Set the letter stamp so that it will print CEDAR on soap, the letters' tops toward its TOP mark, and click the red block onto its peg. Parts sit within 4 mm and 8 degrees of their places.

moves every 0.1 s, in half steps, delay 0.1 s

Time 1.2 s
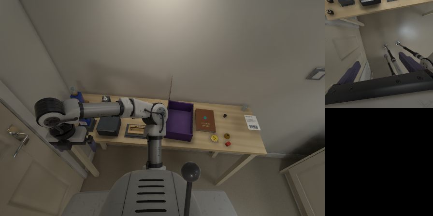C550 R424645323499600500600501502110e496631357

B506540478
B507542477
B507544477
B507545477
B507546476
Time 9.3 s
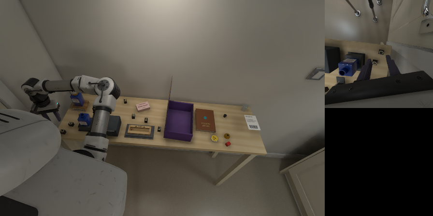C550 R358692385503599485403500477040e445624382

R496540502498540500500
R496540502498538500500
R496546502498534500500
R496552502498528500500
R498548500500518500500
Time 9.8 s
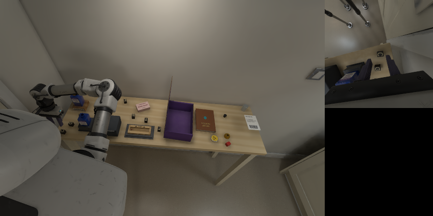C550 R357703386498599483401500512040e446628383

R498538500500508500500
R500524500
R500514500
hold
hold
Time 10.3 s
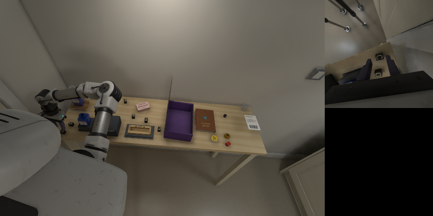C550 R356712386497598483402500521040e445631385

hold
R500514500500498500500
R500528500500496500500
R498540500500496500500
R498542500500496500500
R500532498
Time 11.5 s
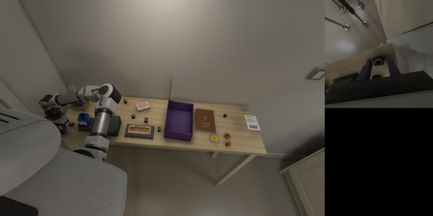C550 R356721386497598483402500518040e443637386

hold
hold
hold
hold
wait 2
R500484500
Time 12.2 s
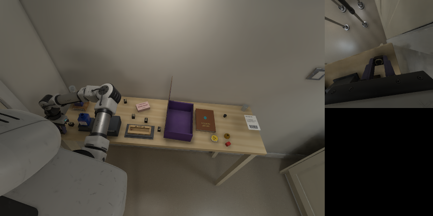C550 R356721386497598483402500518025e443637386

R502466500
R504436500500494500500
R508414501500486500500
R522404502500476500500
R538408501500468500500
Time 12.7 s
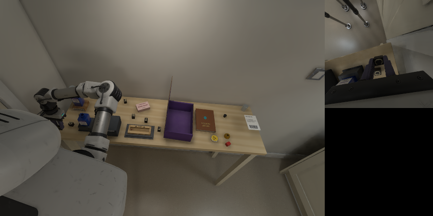C550 R357707386498598483401500511026e445630384

R562422501500464500500
R582442502498462500500e571500485
R598466503498462500500e587528485
R607488504500460498500e593528479
R611502504500460498500
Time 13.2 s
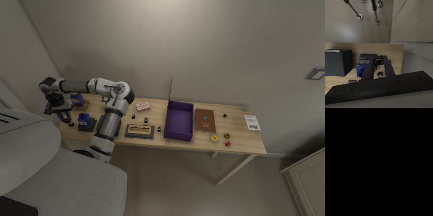C550 R377691386503599483403499478025e462627380

R610510502500460498500
R612514502498460500500
R612516502498460500500
R611514504500462500500e582504444
R611514504500460500500e578500438
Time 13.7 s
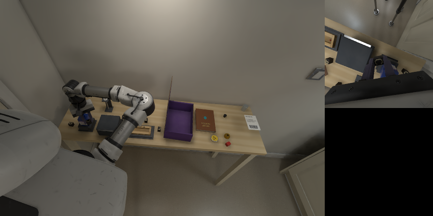C550 R406694387509599485417499444025e485631370

R611514504500460500500
R611514504500460500500
R611514504500460498500
R611514504500460498500
R611514504500460500500
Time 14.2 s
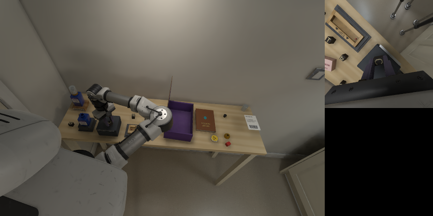C550 R436698388514598490442500418025e505633352

R609514504500460500500
R609514504500460500500
R611514504500460500500
R611516504500462500500
R607518504500464498500
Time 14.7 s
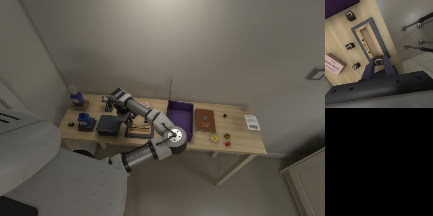C550 R465702389516599495475500403025e518637330

R593526505500472498500
R572534503500482500500
R544538501e510528473
R520534501
R506524502
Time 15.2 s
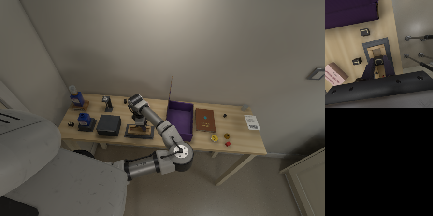C550 R484710390517599498492499400025e524643316

R500514502
R498506500502498500500
hold
R500500500500500500500
hold
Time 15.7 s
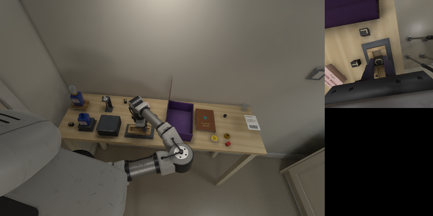C550 R484712390517599499493500400025e524645315

hold
R504502500
R508504501500498500500
R510506503
R508506503500498500500
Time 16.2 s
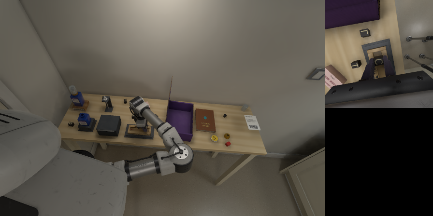C550 R485713390517599499493500400025e524645315

R504506502
R502508500
R500510500
R500512500
R502510500
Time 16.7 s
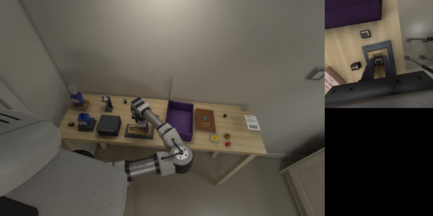C550 R486715391517599499494500400025e524646315

R504508500
R504506500
R502506500
R502506500
hold
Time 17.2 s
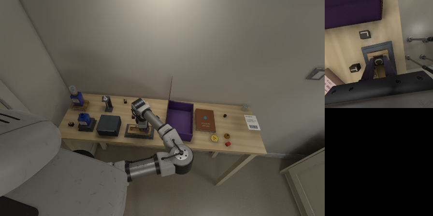C550 R487717391517599499494500400025e524647315

hold
R500500500500500500515
hold
hold
hold
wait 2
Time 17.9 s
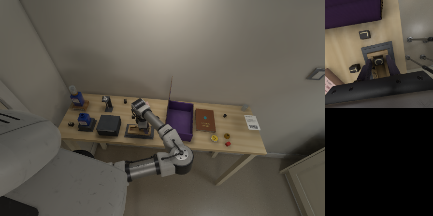C550 R487717391517599499494500400040e524647315

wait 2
R500486500
R498470504
R487462519500498498500
R473462538500494498500
R457472563500488498500
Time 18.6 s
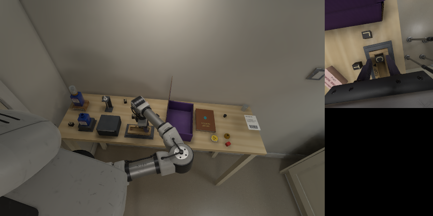C550 R486712392517598499494500400040e524645316

R442484581500484496500
R435492591500484496500
R433496595500482496500
R433496595502482496500
R433496593502482496500
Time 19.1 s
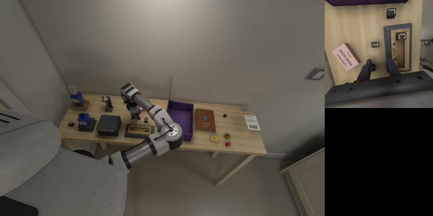C550 R471708413520598501508499400040e514642340

R433496593502482496500e434508589
R433498595502482496500e430508583
R433498595504482496500e424508580
R435498593504482496500
R442502583502486496500
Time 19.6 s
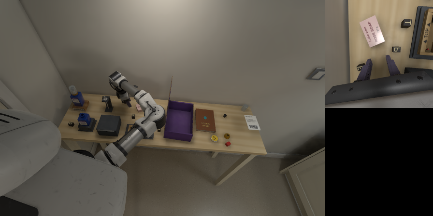C550 R453707437523597505523499403040e496643364

R453508568502490498500
R469518544
R486524523502498500500
R497520508
R500512502
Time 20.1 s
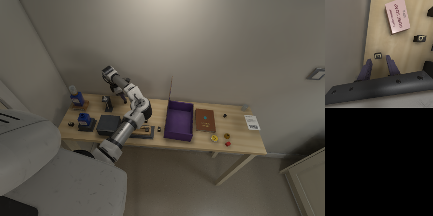C550 R442710452524597507531500405040e482646375

hold
hold
hold
R502508502500502500500
R504516502500504500500
R504528502500510500500
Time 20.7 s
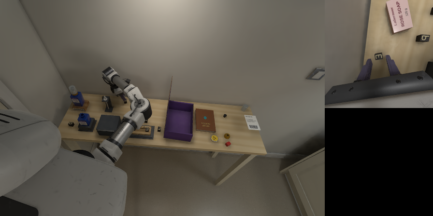C550 R443712453525597508530500405040e482647375

R504536502500512500500
R502536500500508500500
R500528500
R500518500
hold
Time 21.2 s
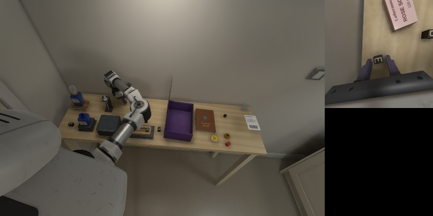C550 R443720453525597506524500403040e481651376

R500502500
R500500500500500500460
hold
hold
hold
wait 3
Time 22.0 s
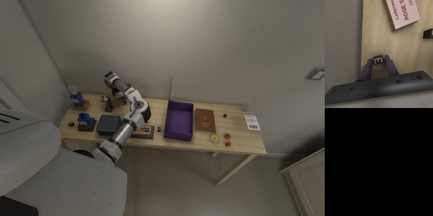C550 R443721453525597506524500403029e481652376

hold
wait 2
R500488500
R502474498
R505458492500502500500
R511450483500504500500
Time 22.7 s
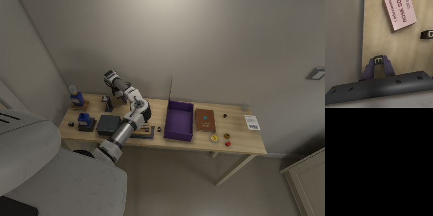C550 R444717452525597506524500403025e481650376

R521450464500506500500
R534456445500508500500
R545468426498512500500
R550476416498514500500
R553486410498514500500e571488433
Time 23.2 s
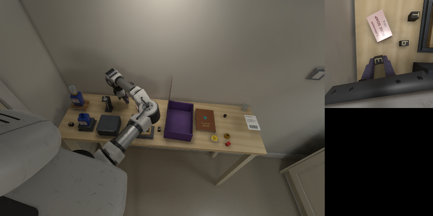C550 R451706439525597505516500401025e491643368

R557492405498514500500e571494427
R557496405498514500500
R555496406498514500500
R555496406498514500500
R555498406500514500500
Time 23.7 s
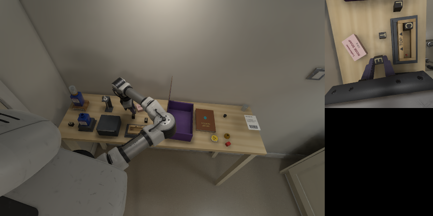C550 R466704415526597501505500400025e509640349

R555500408500514500500
R552506412498512500500
R543516429498510500500
R532528447
R518532471
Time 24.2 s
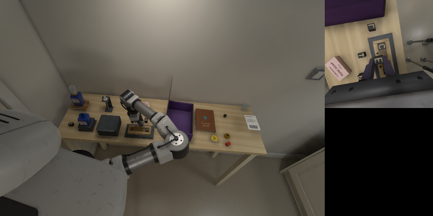C550 R479706394526597499494500400025e520639326

R507528487500502500500e507520487
R500518498
R500510500
hold
R500502500
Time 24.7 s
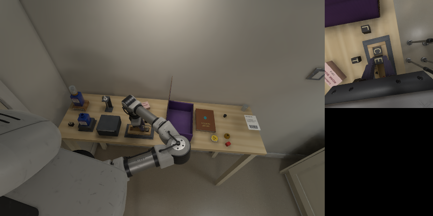C550 R481711391526597498493500400025e522642322

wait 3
R500502500
R502506502
R502508502
R500506500
R500508500
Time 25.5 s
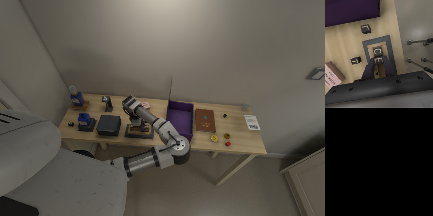C550 R481713391526597498493500400025e522643323

R500510500
R502510500
R502510500
R506510500
R506508500
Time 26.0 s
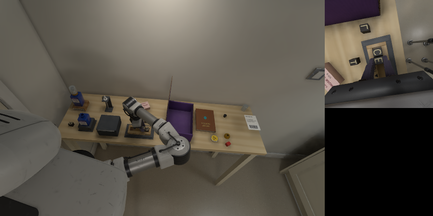C550 R481715391526597498493500400025e522644323

R506506500
R504506500
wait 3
R500500500500500500515
hold
hold
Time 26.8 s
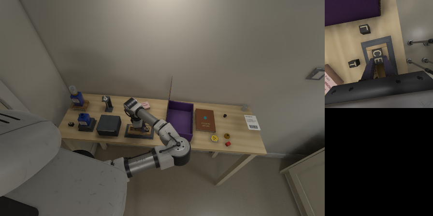C550 R482717391526597498493500400025e522645322

hold
hold
hold
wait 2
R500486498
R496470500500498500500
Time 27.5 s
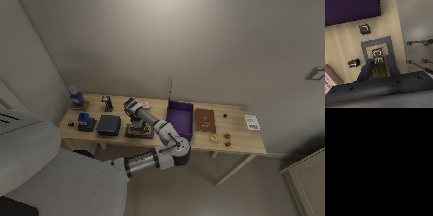C550 R482717391526597498493500400040e522645322

R474454502500494502500
R446448504500488502500
R418456508500478504500
R400466509498468506500
R392472510498464506500e473496566
